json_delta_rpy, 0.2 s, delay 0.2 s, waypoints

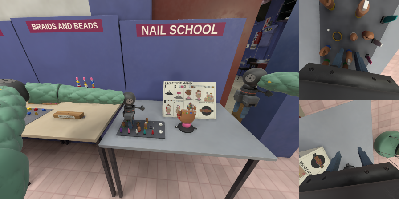R 811 -264 181, 0 0 -100, -97 -25 0, 53. L 658 367 27, 0 0 -100, -96 -27 0, 34. Camera 143 33 521, 84 32 -44, 35 -94 0

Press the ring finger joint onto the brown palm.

{"right": {"position": {"x": -0.1, "y": 0.0, "z": 0.1}, "rotation": {"roll": 0.0, "pitch": 0.2, "yaw": 0.0}}, "left": {"position": {"x": -0.4, "y": 0.3, "z": -0.9}, "rotation": {"roll": 0.0, "pitch": 0.1, "yaw": -0.5}, "grip": 0.00}}
